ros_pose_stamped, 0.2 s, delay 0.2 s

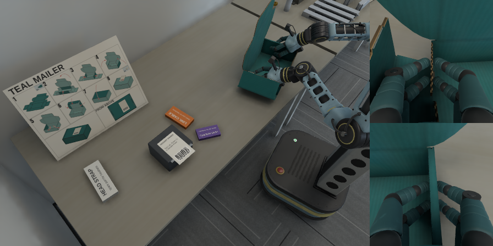R 435 -140 790, 70 2 -71, 3 -100 1, 6, tips 19 -10 128, 19 13 129, -19 14 130, -19 -8 127. L 431 106 804, 82 1 -57, 1 -100 0, 4, tips 19 11 131, 19 -10 130, -19 -10 130, -19 10 130. Base. Camera 221 946 1619, 33 -48 -81, -83 -56 -1
right_pose: {position: {x: 0.4354, y: -0.1403, z: 0.7900}, orientation: {x: -0.924, y: -0.017, z: -0.381, w: 0.001}}
right_gripper: {position: 0.0061}
right_thumb: {thumb_x: 0.0187, thumb_y: -0.0096, thumb_z: 0.1277}
right_index: {index_x: 0.0186, index_y: 0.0127, index_z: 0.1293}
right_middle: {middle_x: -0.0186, middle_y: 0.0137, middle_z: 0.1296}
right_ring: {ring_x: -0.0186, ring_y: -0.0076, ring_z: 0.1275}
left_pose: {position: {x: 0.4308, y: 0.1058, z: 0.8037}, orientation: {x: -0.887, y: -0.005, z: -0.462, w: 0.002}}
left_gripper: {position: 0.0043}
left_thumb: {thumb_x: 0.0185, thumb_y: 0.0106, thumb_z: 0.1308}
left_index: {index_x: 0.0186, index_y: -0.0099, index_z: 0.1299}
left_middle: {middle_x: -0.0186, middle_y: -0.0103, middle_z: 0.1302}
left_ring: {ring_x: -0.0186, ring_y: 0.0102, ring_z: 0.1296}
base: {forward: 0.0000, left: 0.0000, turn_left: 0.000}

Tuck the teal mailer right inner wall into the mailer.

right_pose: {position: {x: 0.4359, y: -0.1396, z: 0.7803}, orientation: {x: -0.919, y: -0.019, z: -0.395, w: 0.006}}
right_gripper: {position: 0.0000}
right_thumb: {thumb_x: 0.0187, thumb_y: -0.0088, thumb_z: 0.1274}
right_index: {index_x: 0.0186, index_y: 0.0033, index_z: 0.1253}
right_middle: {middle_x: -0.0186, middle_y: 0.0032, middle_z: 0.1259}
right_ring: {ring_x: -0.0186, ring_y: -0.0035, ring_z: 0.1260}
left_pose: {position: {x: 0.4325, y: 0.1057, z: 0.8039}, orientation: {x: -0.887, y: -0.005, z: -0.461, w: 0.002}}
left_gripper: {position: 0.0140}
left_thumb: {thumb_x: 0.0185, thumb_y: 0.0150, thumb_z: 0.1308}
left_index: {index_x: 0.0186, index_y: -0.0150, index_z: 0.1309}
left_middle: {middle_x: -0.0186, middle_y: -0.0150, middle_z: 0.1312}
left_ring: {ring_x: -0.0186, ring_y: 0.0145, ring_z: 0.1307}
base: {forward: 0.0000, left: -0.0001, turn_left: -0.001}
